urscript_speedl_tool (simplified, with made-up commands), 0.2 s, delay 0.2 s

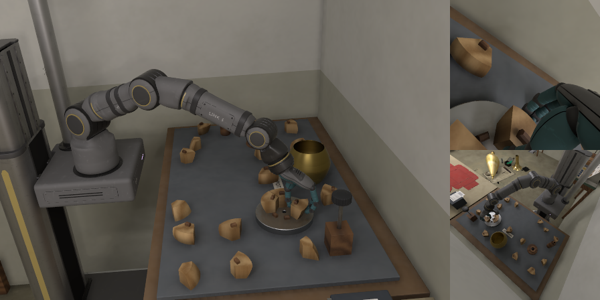R 156 637 903, -6 100 0, 92 5 -39, 34, tips 12 14 104, 18 61 106, 3 61 105. Base. Camera 694, -2 46 89, 100 5 0

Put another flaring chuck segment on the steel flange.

speedl(in_tool([-0.001, -0.002, -0.029, 0.00, 0.00, 0.00]), a=5)
rq_move(95)
set_thumb([0.000, -0.017, 0.000])
set_index([0.000, 0.028, 0.001])
set_middle([0.000, 0.030, 0.000])
set_base([0.000, 0.000, 0.00])
